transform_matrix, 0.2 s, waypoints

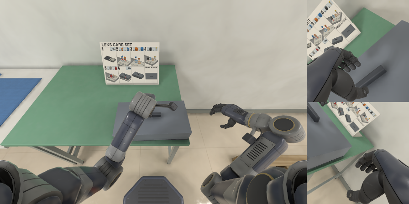R 401 -314 990, 22 13 -97, 84 48 25, 58, tips 15 10 124, 21 83 126, 4 83 126, -13 84 122, -28 87 109. L 455 13 996, 4 2 -100, -100 7 -4, 52, tips 15 -13 124, 21 -80 125, 4 -80 126, -13 -81 122, -27 -83 110. Base. Head 0 52. Camera 109 -2 1498, 62 0 -78, 0 -100 0
right matrix: -0.502 0.837 0.219 0.401 0.865 0.485 0.130 -0.314 0.003 0.254 -0.967 0.990; gripper: 0.058; thumb: 0.015 0.010 0.124; index: 0.021 0.083 0.126; middle: 0.004 0.083 0.126; ring: -0.013 0.084 0.122; little: -0.028 0.087 0.109
left matrix: -0.068 -0.997 0.044 0.455 -0.997 0.069 0.018 0.013 -0.021 -0.043 -0.999 0.996; gripper: 0.052; thumb: 0.015 -0.013 0.124; index: 0.021 -0.080 0.125; middle: 0.004 -0.080 0.126; ring: -0.013 -0.081 0.122; little: -0.027 -0.083 0.110
base: 0.000 0.000 0.000
head: 0.000 0.900

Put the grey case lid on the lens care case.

right matrix: -0.502 0.837 0.219 0.401 0.865 0.485 0.130 -0.314 0.002 0.255 -0.967 0.990; gripper: 0.067; thumb: 0.015 0.007 0.124; index: 0.021 0.088 0.126; middle: 0.004 0.088 0.125; ring: -0.013 0.089 0.122; little: -0.028 0.090 0.109
left matrix: -0.121 -0.991 0.056 0.451 -0.993 0.121 0.007 0.041 -0.013 -0.055 -0.998 1.008; gripper: 0.059; thumb: 0.015 -0.010 0.124; index: 0.021 -0.083 0.125; middle: 0.004 -0.083 0.126; ring: -0.013 -0.085 0.122; little: -0.027 -0.086 0.109
head: 0.002 0.898
